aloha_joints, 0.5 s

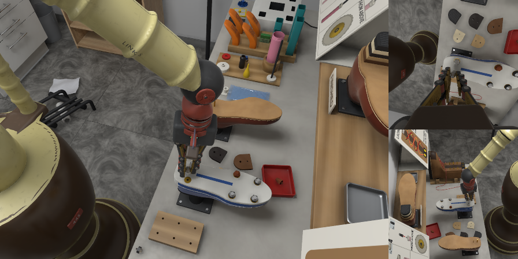R joints -27 8 34 95 -7 49 -79, 483 201 212, -6 -13 -99, 93 34 -11, 14. Torso joints 259. Camera 634 -109 854, -23 54 -81, 92 39 -1
[-0.467, 0.143, 0.597, 1.667, -0.119, 0.850, -1.374, 0.11, 0.259]

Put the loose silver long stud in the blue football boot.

[-0.444, 0.149, 0.604, 1.669, -0.123, 0.833, -1.393, 0.00, 0.259]
